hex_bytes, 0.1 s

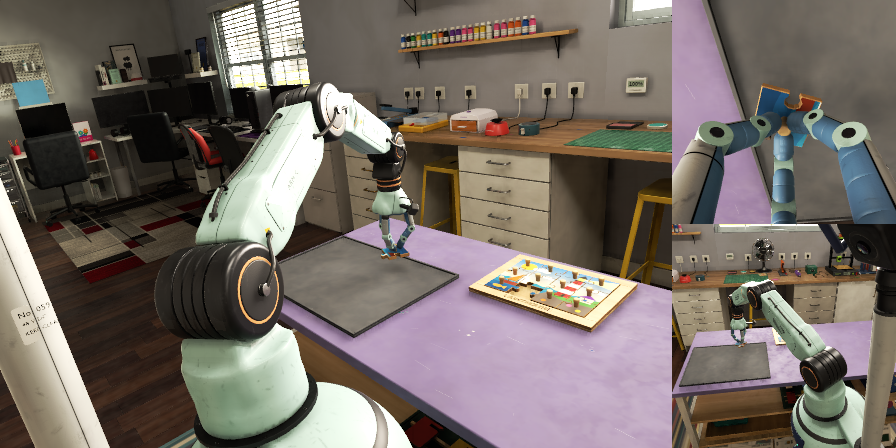R 90 485 1146, 0 100 1, -100 0 0, 7, tips 0 -11 146, 10 6 146, -11 6 146. Base. Camera 1379, -4 34 94, 99 13 0

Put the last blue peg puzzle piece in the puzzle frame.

86C7337EE80580C9ABFFF800800800800800800800800800800800800
